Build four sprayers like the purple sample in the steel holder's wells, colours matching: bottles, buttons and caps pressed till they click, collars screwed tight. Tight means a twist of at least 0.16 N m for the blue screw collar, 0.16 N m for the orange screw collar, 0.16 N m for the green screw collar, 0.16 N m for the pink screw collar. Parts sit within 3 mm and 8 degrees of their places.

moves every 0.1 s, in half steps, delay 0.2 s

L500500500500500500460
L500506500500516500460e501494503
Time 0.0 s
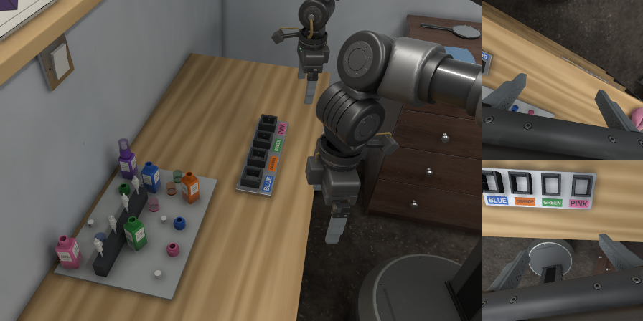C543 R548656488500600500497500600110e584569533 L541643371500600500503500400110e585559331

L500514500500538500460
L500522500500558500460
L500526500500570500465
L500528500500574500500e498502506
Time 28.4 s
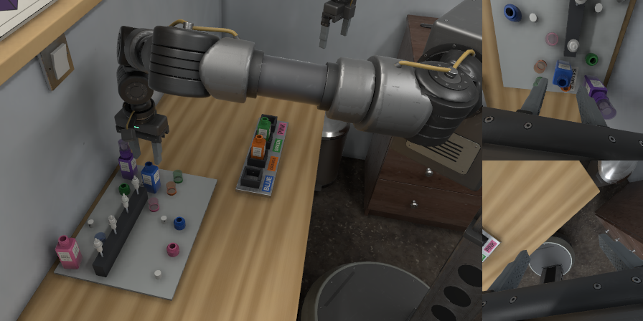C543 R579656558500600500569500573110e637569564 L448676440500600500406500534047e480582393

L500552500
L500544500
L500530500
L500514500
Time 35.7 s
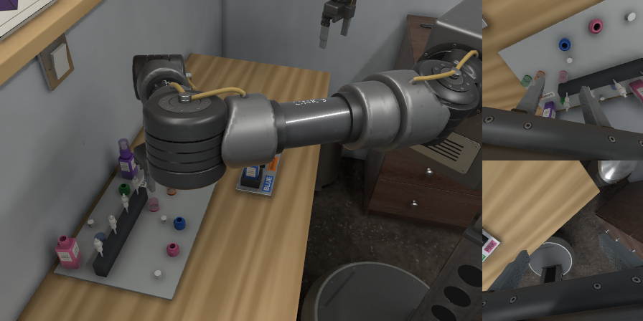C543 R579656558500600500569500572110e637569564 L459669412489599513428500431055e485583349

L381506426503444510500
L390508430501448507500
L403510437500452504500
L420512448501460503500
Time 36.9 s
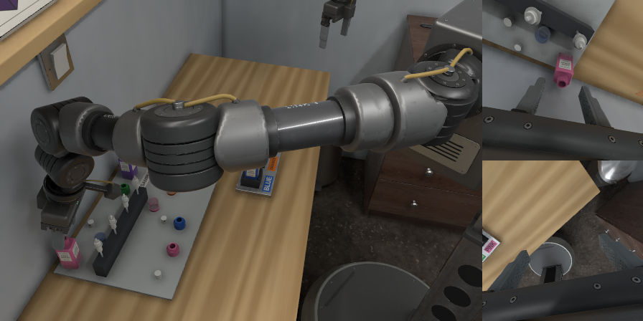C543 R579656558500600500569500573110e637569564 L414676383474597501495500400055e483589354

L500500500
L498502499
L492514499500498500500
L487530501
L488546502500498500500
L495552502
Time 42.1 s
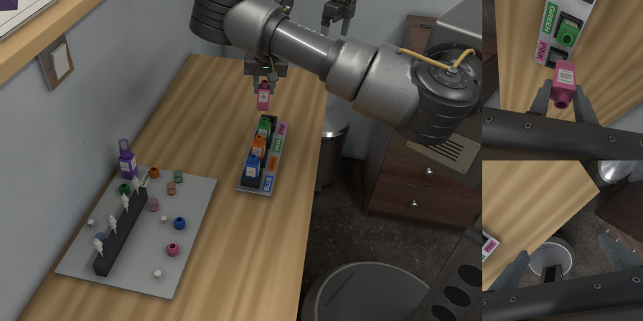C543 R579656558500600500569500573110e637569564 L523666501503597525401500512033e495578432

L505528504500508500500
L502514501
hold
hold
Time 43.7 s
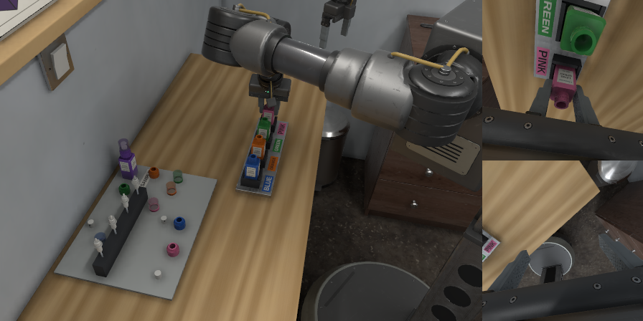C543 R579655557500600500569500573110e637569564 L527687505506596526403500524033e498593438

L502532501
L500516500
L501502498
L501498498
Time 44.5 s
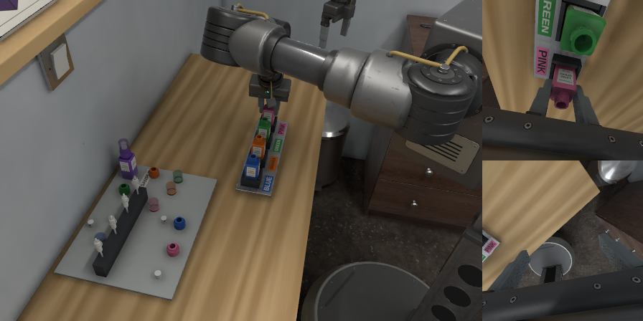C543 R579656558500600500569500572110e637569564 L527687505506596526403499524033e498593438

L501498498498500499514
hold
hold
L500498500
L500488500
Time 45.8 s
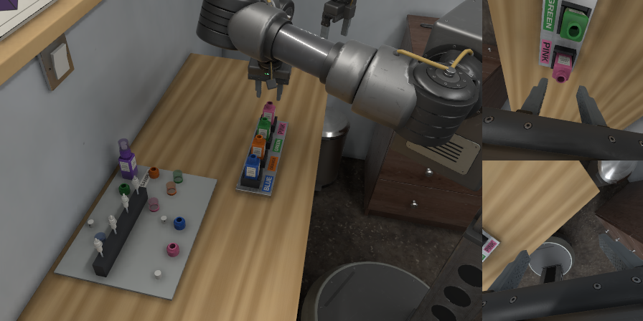C543 R579656558500600500569500573110e637569564 L524670501506597525403500524047e494580431

L403498409488500502500e466480424
L407502409488500502500
L407502411488500504500
L405504410488500504500
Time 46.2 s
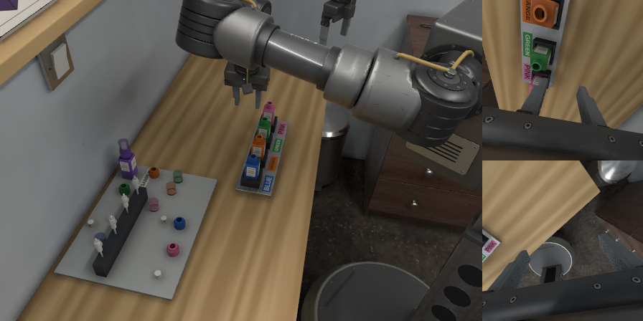C543 R579655558500600500569500573110e637569564 L505669484505598518403500524047e486577415

L403504409490498503500
L403504409490498503500e485492436
L406504408488500504500e490488444
L405502410488500504500e492492449
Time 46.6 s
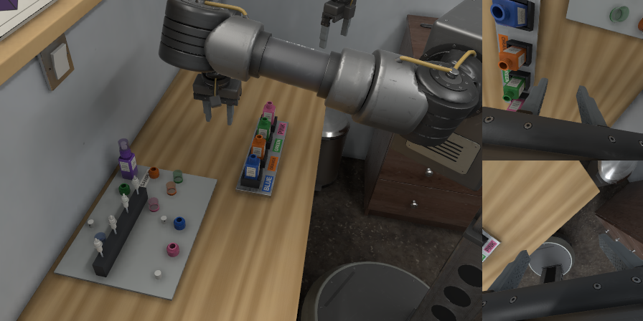C543 R579656558500600500569500572110e637569564 L489670469503599512403500524047e483577404

L407504411488500504500e493498452
L404502412490500503500e495500459
L404504412492500503500e496502457
L413504417495500502500e495514459
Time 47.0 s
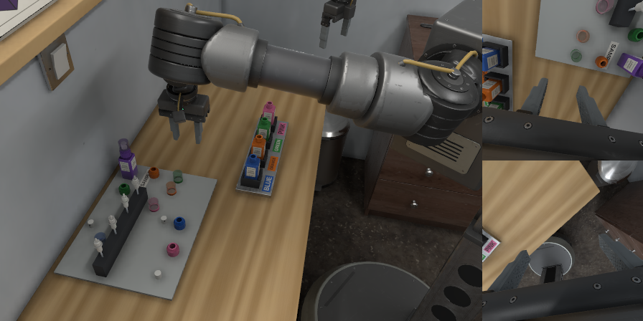C543 R579656558500600500569500572110e637569564 L467671448501600503403500524047e481576391

L422502425e495516464
L435502437
L447502450
L462502465
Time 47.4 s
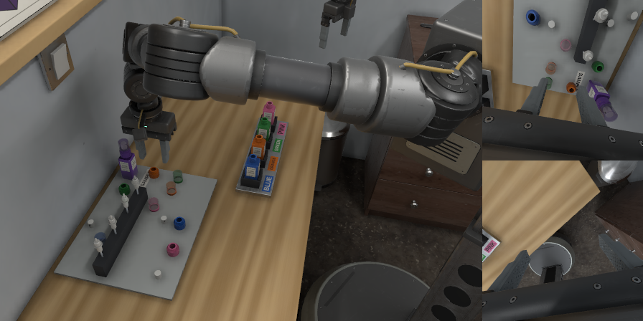C543 R579656558500600500569500573110e637569564 L452671434500600500403500524047e480578385

L475500477
L486500488
hold
hold
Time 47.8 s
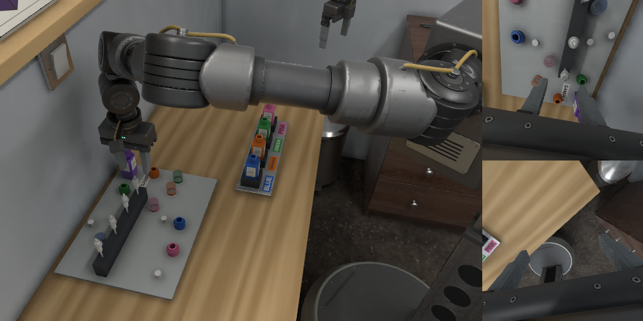C543 R579656558500600500569500573110e637569564 L443672426500600500403500524047e480579382

hold
hold
L501520498500500500483
L501538496
L501546496e496536499
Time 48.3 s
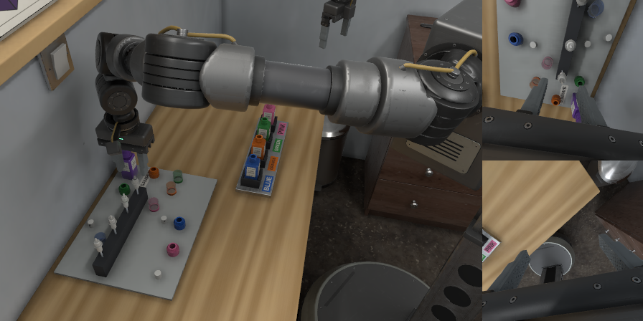C543 R579656558500600500569500573110e637569564 L442673425500600500403500524044e480580382

L501536498
L501522498
hold
hold
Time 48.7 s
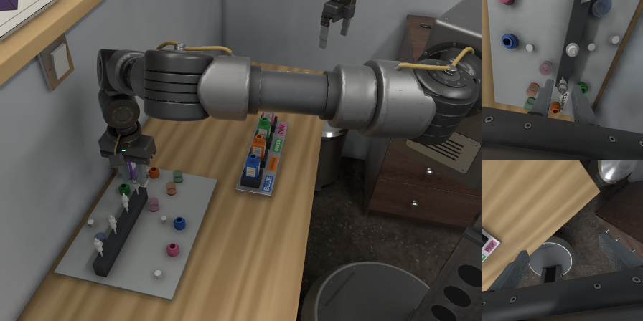C543 R579656558500600500569500573110e637569564 L442680425500600500403500524030e479585382

hold
hold
L500500500500500500470
hold
hold
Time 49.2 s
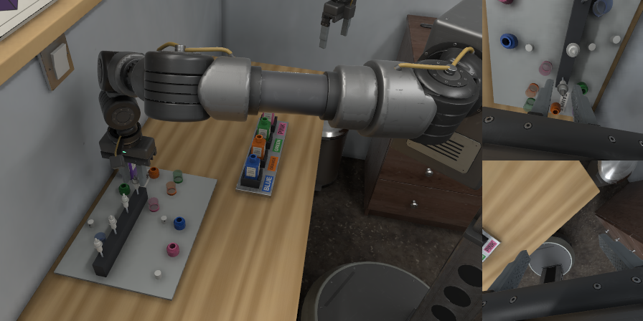C543 R579656558500600500569500573110e637569564 L443680425500600500403500524030e479585382

hold
hold
hold
L500488500
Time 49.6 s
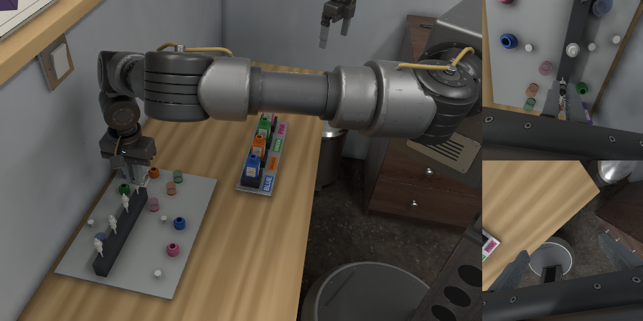C543 R579656558500600500569500573110e637569564 L442680425500600500403500524011e479585382

L500468500
L502444501
L503426503
L517428516
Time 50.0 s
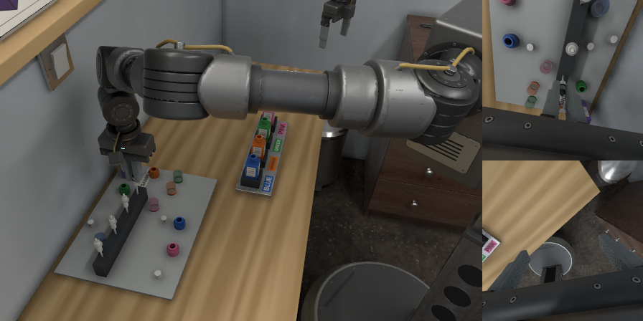C543 R579656558500600500569500573110e637569564 L442675425500600500403500524010e480582381

L538446535
L561462557
L578470575e505476530
L590476586e508466549
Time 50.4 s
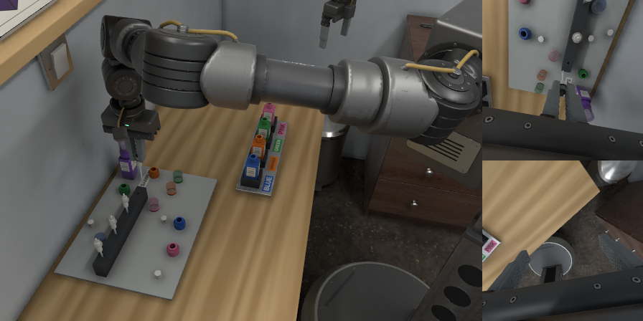C543 R579656558500600500569500573110e637569564 L447664429500600500403500524010e480577381

L594480588e510468556
L598484589e511478565
L595486586e512486567
L594486588e519474575
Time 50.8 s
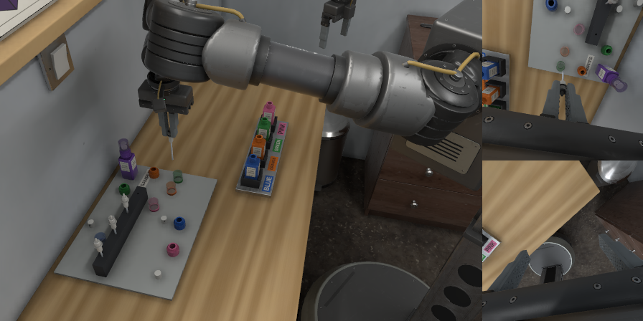C543 R579656558500600500569500572110e637569564 L465659446499600500403499524010e482571389

L594486588e525474583
L594484588e528478585
L594484588e532486586
L596484588
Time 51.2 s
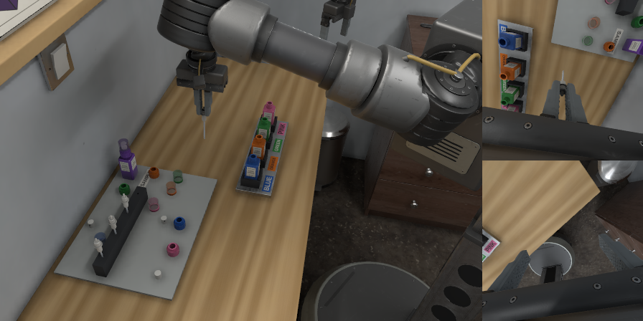C543 R579656558500600500569500573110e637569564 L484656464500600500403500524010e485566404

L594486588
L594486588e551488592
L594486588e564476593
L587488583e565480585
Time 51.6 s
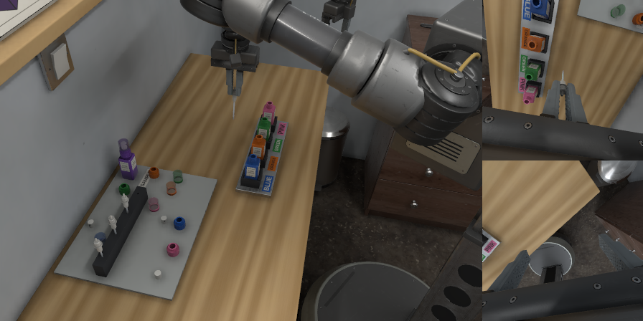C543 R579656558500600500569500573110e637569564 L506653484500600500403500524010e495564427

L580490575e559492573
L566496561e551502561
L550504546
L535510531
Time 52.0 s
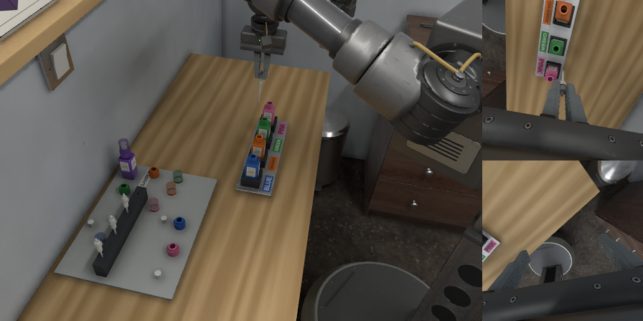C543 R579656558500600500569500572110e637569564 L520651498500600500403500524010e505561440

L520512519
L509508510
L503504503
hold
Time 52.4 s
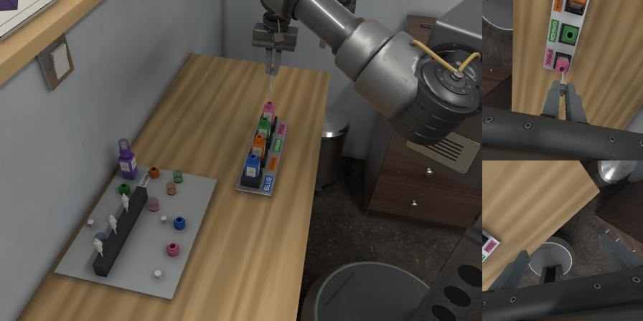C543 R579656558500600500569500573110e637569564 L527653504500600500403500524010e511563447

hold
L500522500
L500544500
L500560500
L500564500
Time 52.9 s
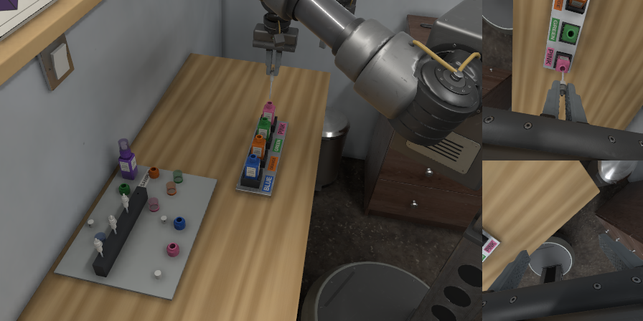C543 R579656558500600500569500573110e637569564 L527656504500600500403500524010e511566448

L500566500
L501562498
L501550498
L500538500e505518509
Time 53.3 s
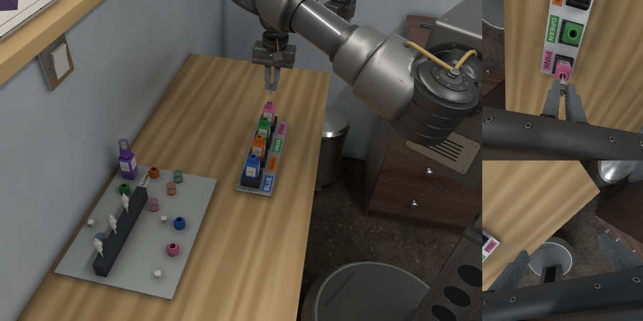C543 R579656558500600500569500573110e637569564 L527667504500600500403500524010e511573450

L500528500e504514506
L502524501
L500516500
L500506500
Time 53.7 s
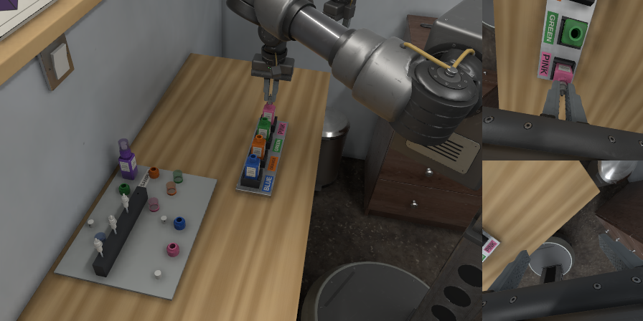C543 R579656558500600500569500573110e637569564 L527676504500600500403500524010e511578451

hold
hold
L500500500500500500520
hold
hold
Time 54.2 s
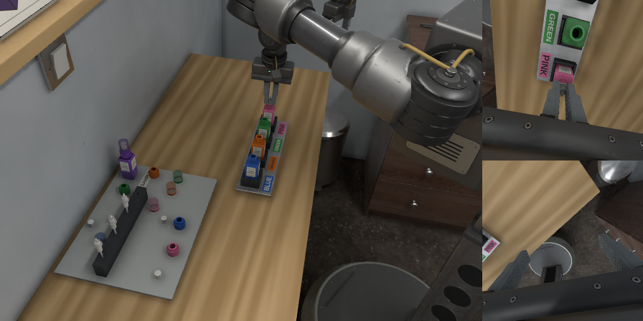C543 R579656558500600500569500573110e637569564 L527678504500600500403500524010e511580452

hold
hold
L501500498
L501488498
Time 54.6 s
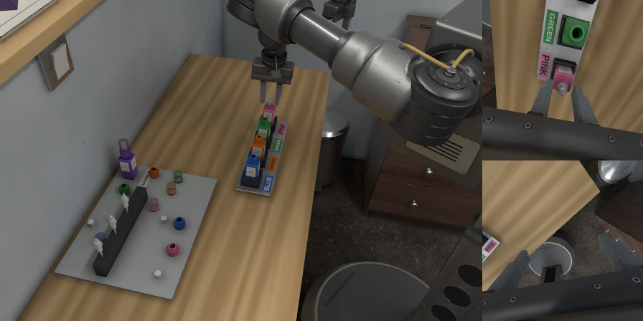C543 R579656558500600500569500573110e637569564 L527678504500600500403500524030e511580452

L500466500
L495448496
L487444484
L467452465
L443468438e451466439
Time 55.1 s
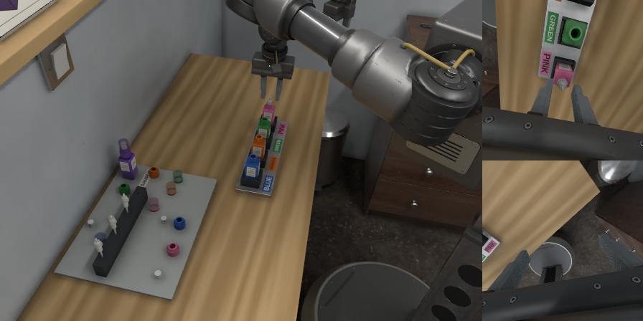C543 R579656558500600500569500573110e637569564 L526671503500600500403500524030e510574449

L422484417e439474421
L409494405
L408500402
L408502402
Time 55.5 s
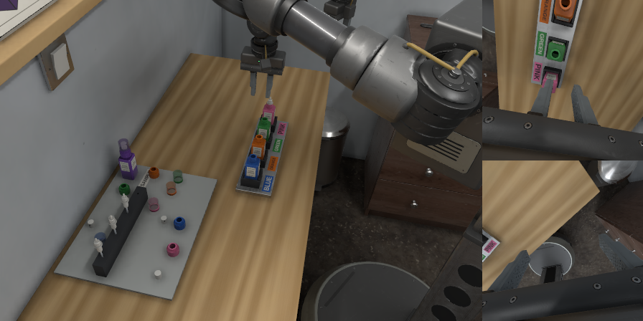C543 R579656558500600500569500573110e637569564 L517665493500600500403500524030e502569439

L409502401e451496398
L407504400e459494399
L407504400e466496402
L407504400e472498403
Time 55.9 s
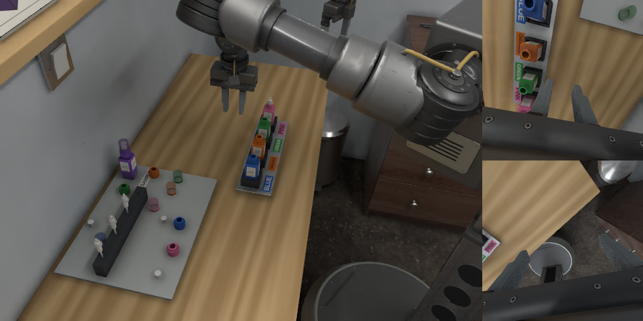C543 R579656558500600500569500573110e637569564 L498665473500600500403500524030e489569418

L406504402e474514399
L408504402e478524405
L408504402e486516412
L407504400
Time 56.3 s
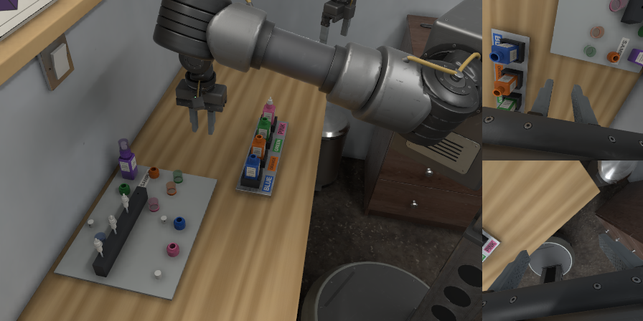C543 R579656558500600500569500573110e637569564 L479666453500600501403500524030e483569398

L408504402
L408502402e496522434
L413504407
L420508414
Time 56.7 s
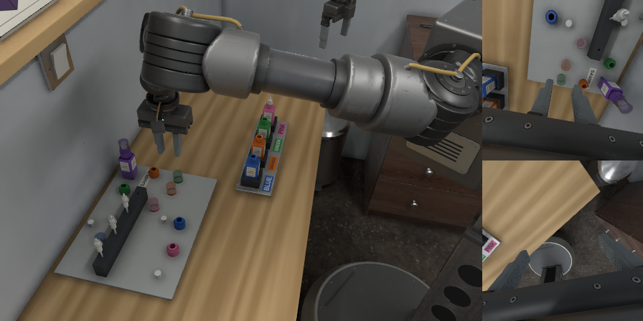C543 R579656558500600500569500573110e637569564 L458667431500600500403500524030e481573378

L433512430
L447512444
L464514462
L479514478e498520495
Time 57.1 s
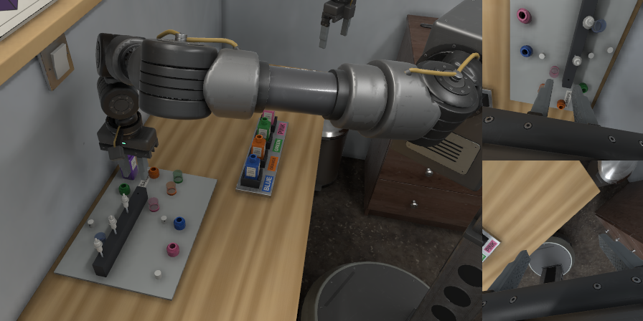C543 R579655558500600500569500573110e637569564 L443669415501600500403500524030e481577372

L491512490
L497506497
hold
hold
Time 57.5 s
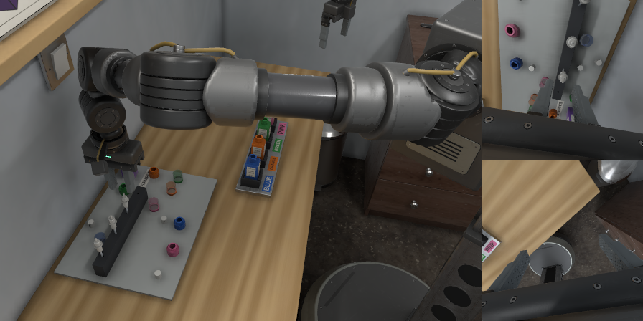C543 R579656558500600500569500573110e637569564 L439671411500600500403500524030e480580371

hold
hold
L502522501
L501540503
L499546502
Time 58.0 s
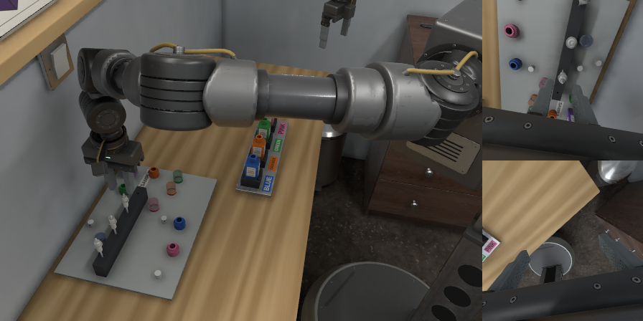C543 R579656558500600500569500573110e637569564 L439673411500600500403500524030e480580371

L500536500
L500520500
hold
L502500501
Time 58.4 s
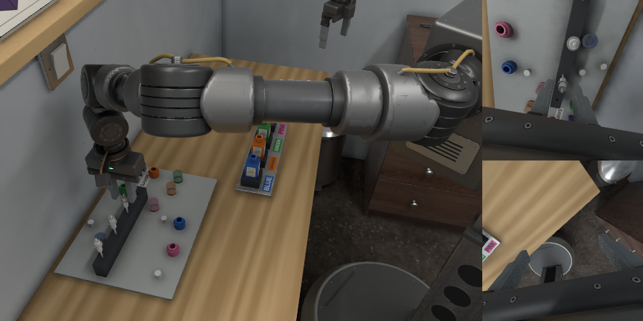C543 R579656558500600500569500573110e637569564 L439680411500600500403500524030e480585373

hold
hold
L500500500500500500470
hold
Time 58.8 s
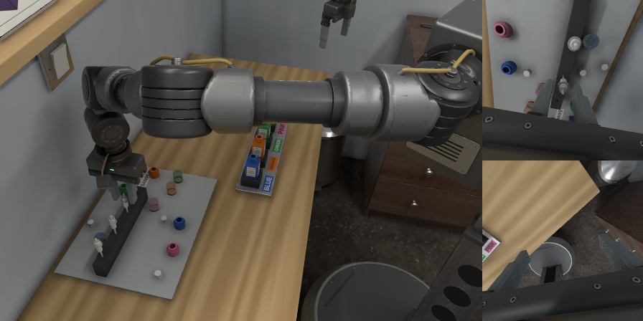C543 R579656558500600500569500573110e637569564 L439680411500600500403500524030e480585373

hold
hold
hold
hold
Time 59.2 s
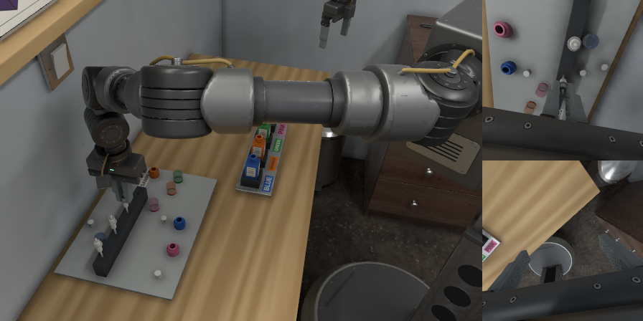C543 R579656558500600500569500573110e637569564 L439680411500600500403500524010e480585373

L500488500
L500468500
L502440501
L504416501
L514406512
L534412529
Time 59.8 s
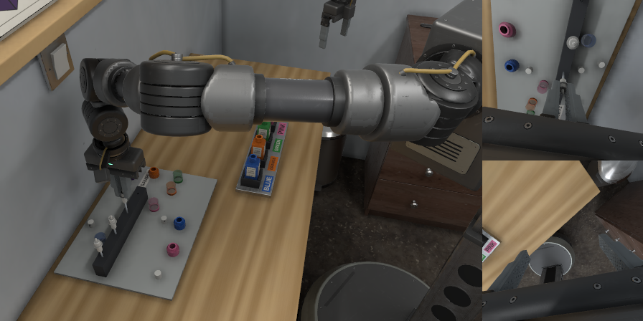C543 R579656558500600500569500573110e637569564 L439672411500600500403500524010e480579371

L556430548e507456505
L574448567e506458517
L588462581e507456531
L595476586e505466541
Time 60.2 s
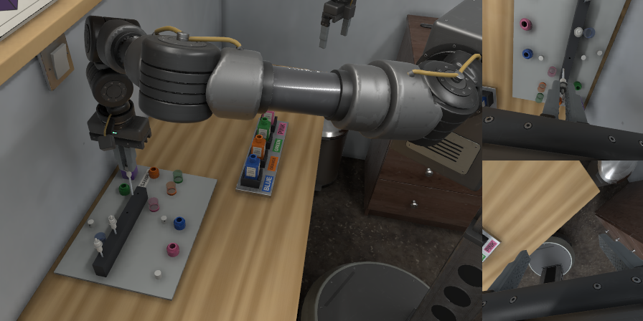C543 R579655558500600500569500573110e637569564 L445657416499600500403499524010e482573370

L597484585
L597488586e505476558
L597490586e509470568
L597490586e512470576
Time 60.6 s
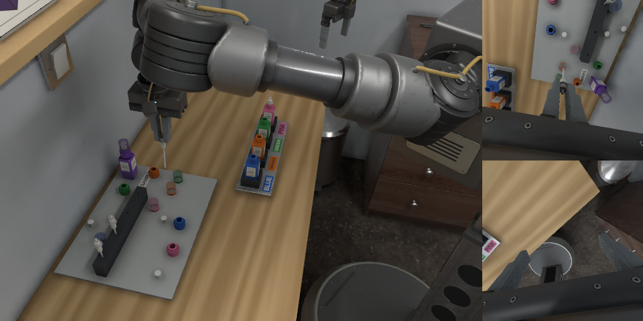C543 R579656558500600500569500572110e637569564 L463652433499600500403499524010e483566377

L599492587
L599492587
L597492585
L597490586
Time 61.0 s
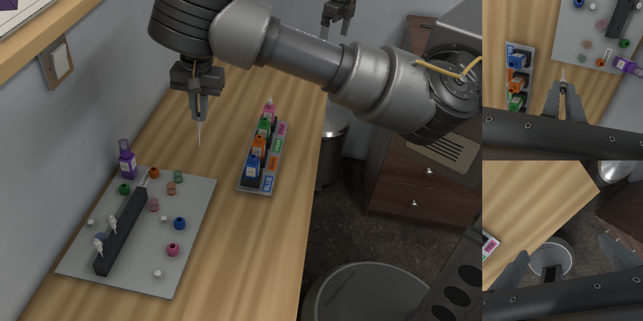C543 R579656558500600500569500573110e637569564 L483650450499600500403499524010e485560392

L595490586e533486595
L596492584e540488598
L591496580e542494593
L580504569e540504583
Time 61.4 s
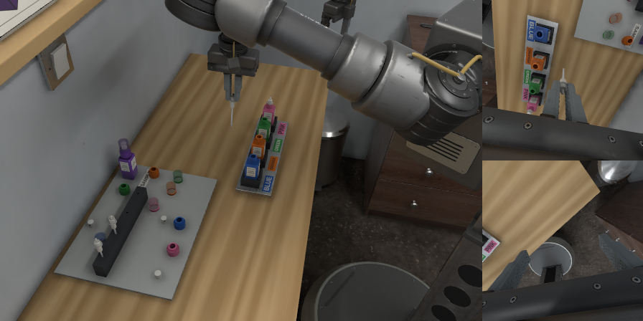C543 R579656558500600500569500573110e637569564 L502648467500600500403500524010e490559411

L564514556e533510567
L546524542
L528526526
L514522512
